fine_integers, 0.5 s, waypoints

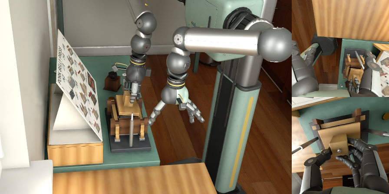R 450 46 170, 10 -2 -99, -36 -93 -2, 34, tips 0 -25 144, 23 24 147, 0 27 147, -23 -8 140. L 414 309 223, 0 0 -100, 96 -27 0, 126, tips 0 76 145, 23 -102 129, 0 -74 147, -23 -102 129. Base. Camera 1033 1304 1078, -38 -74 -55, -91 42 6
44966,4575,17025,-30806,5819,-1620,3428,0,-2530,14382,2303,2424,14710,0,2669,14748,-2303,-761,13964,41351,30947,22314,-24973,-19016,34,12610,0,7561,14494,2303,-10248,12894,0,-7361,14661,-2303,-10248,12893,0,0,0

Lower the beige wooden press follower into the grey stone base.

45011,4565,15983,-30804,5819,-1629,1927,0,-184,13539,2303,342,13959,0,268,13848,-2303,-771,13966,41352,30928,22307,-24967,-19011,21,12610,0,7546,14502,2303,-10254,12886,0,-7371,14659,-2303,-10254,12886,4,-4,-3
